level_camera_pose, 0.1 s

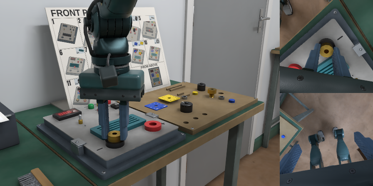R 527 0 836, 0 100 0, 99 0 15, 110. L -51 226 466, 0 100 0, -98 0 18, 25. Base. Camera 269, 0 30 95, 100 1 0
R632500459500600500599500515110 L487556366500600500402500518025 B500500500

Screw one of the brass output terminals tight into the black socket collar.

L487556366500600500421500561000
